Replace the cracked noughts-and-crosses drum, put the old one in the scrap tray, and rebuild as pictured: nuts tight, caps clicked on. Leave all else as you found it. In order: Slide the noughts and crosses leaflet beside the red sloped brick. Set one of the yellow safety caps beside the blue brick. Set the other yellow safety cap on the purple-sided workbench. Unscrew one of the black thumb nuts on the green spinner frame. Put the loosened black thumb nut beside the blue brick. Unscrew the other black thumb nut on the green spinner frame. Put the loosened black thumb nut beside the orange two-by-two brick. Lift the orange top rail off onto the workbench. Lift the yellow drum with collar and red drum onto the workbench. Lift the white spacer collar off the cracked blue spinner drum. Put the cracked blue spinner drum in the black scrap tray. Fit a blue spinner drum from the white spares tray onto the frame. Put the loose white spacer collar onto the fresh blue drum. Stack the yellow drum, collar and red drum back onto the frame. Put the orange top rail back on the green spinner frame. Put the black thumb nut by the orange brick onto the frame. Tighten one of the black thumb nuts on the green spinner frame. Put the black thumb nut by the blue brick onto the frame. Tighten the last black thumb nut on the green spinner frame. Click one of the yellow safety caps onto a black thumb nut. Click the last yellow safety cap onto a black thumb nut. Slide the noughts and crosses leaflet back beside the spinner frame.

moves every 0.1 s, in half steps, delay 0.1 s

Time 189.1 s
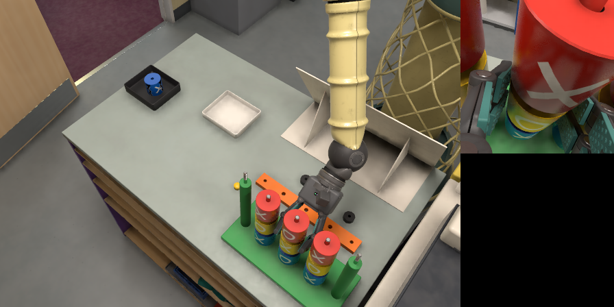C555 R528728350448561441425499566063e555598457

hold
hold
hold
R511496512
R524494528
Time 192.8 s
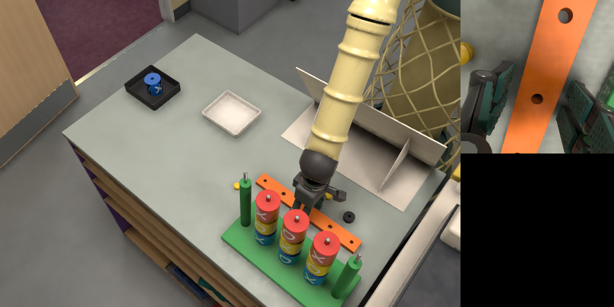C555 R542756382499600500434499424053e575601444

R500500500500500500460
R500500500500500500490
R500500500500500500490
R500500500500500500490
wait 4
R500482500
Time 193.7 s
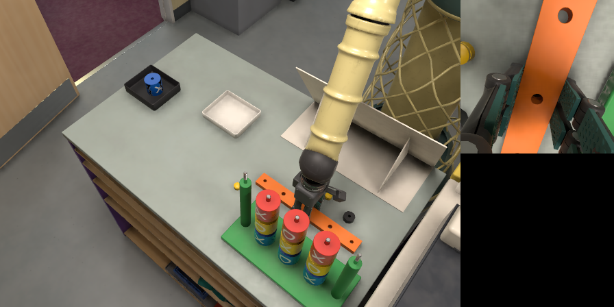C555 R542756382500600500435500424039e575601444

R501460498e510466503
R501422493e515440507
R499392489
R495374481
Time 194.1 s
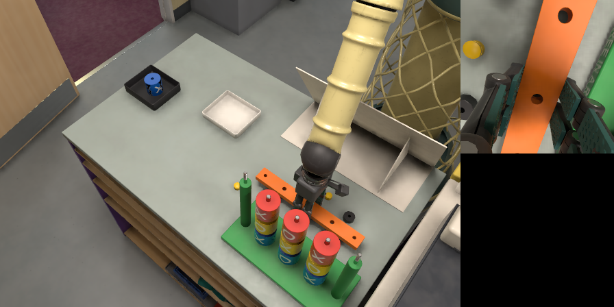C555 R541745381499600499434499424039e577594444

R495374475
R491374464
R489376454
R487380447e519458511
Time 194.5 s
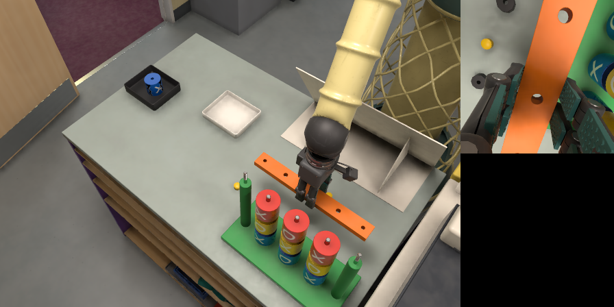C555 R540718375499600500434499425039e579577449

R488384446
R488388443
R487398447
R489426460
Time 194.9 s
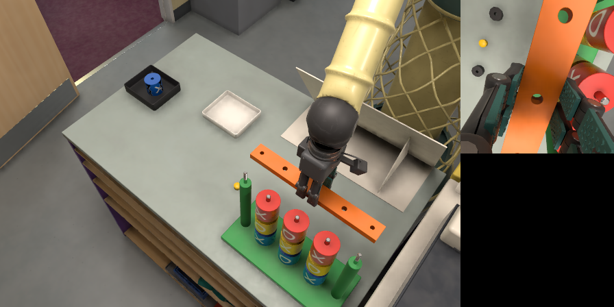C555 R537694363500600500434500425039e583569451

R493454474
R497480487
R498492496
hold
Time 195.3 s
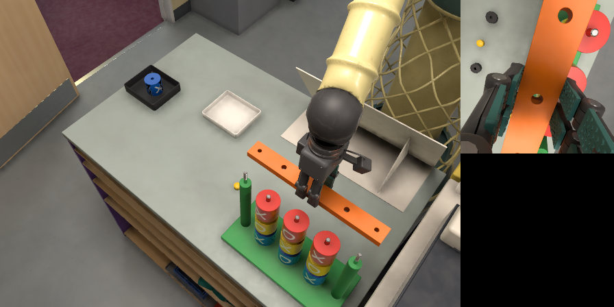C555 R535685358500600500434500425039e583569451

hold
R494498492
R484498479
R474500466
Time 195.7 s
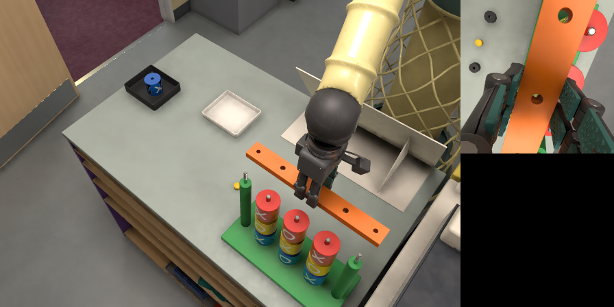C555 R534685357500600500434500425039e583570451

R468504460
R473506467
R481510476
R492512488
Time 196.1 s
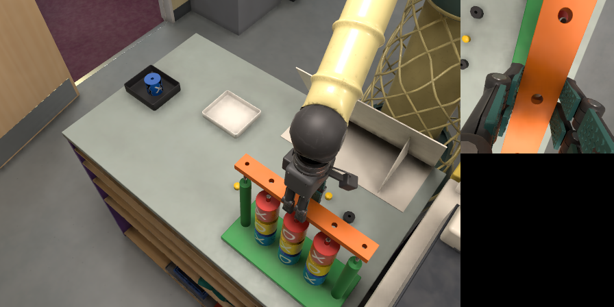C555 R528686349500600500434500425039e579580448

R500514497
R501510498
R502508501
R502504501
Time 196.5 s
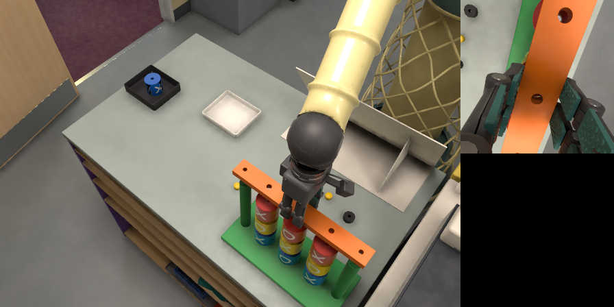C555 R527689348500600500434500425039e578585447

hold
hold
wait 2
R500508497504500501500
R501516496509500502500
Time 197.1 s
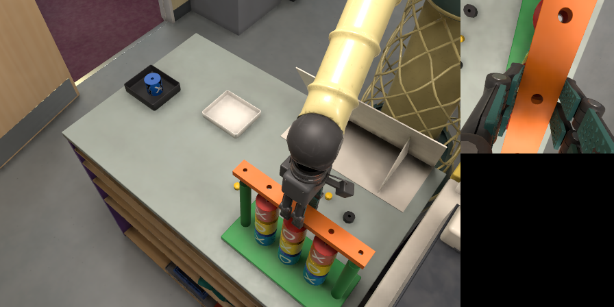C555 R527690348499600500434500425039e578585447

R502522494507500501500
R503520497
R500518500
R500516500
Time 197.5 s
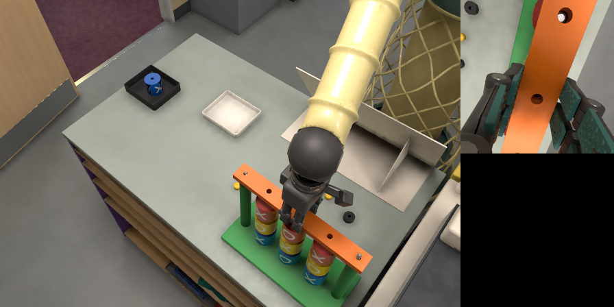C555 R527694348499600505434503425039e578592444

R499512502496500499500
R500508503490500500500
hold
R500496503
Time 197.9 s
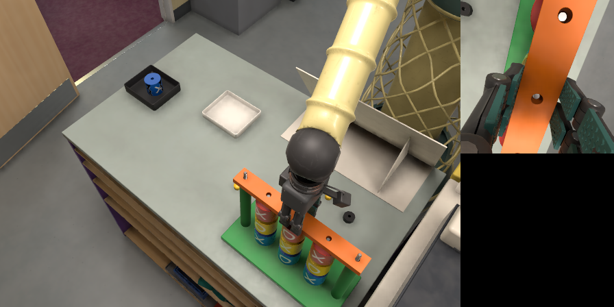C555 R527697348499600500434499425039e577590445

hold
hold
R502502501
R502504501
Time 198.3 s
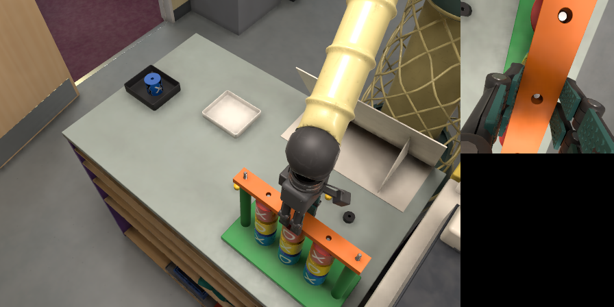C555 R527697348499600500434500425039e577589446

R502506501
R503506500500500500514
R503504500
hold
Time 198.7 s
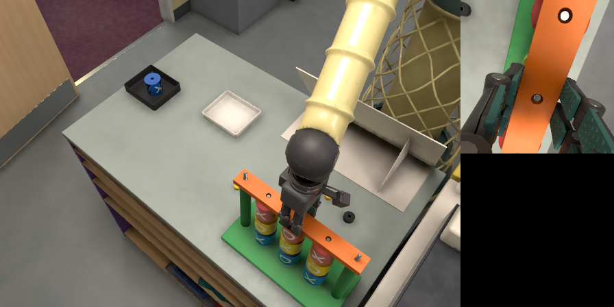C555 R527699348499600500434500425046e577590445

R500500500
hold
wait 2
R502482501
R500462500
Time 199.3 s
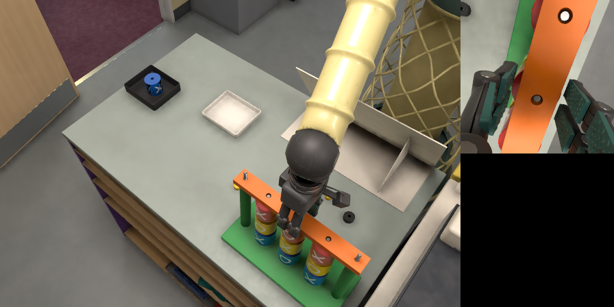C555 R527699348499600500434500425053e577591445

R500438500
R503428503500500500492e512458510
R512440507500496500500e517454511
R527472517501490498500
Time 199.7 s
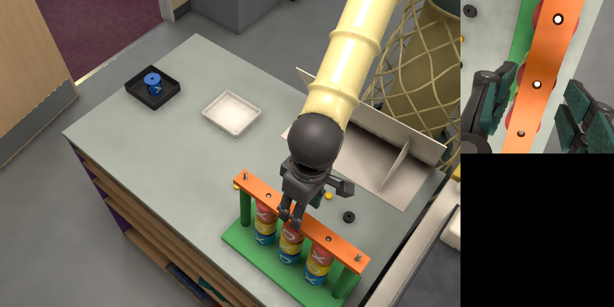C555 R527687348499600499434499425053e578583447

R547508534501482498500
R564534545500474500500
R574558551500468500500
R576576553502466501500
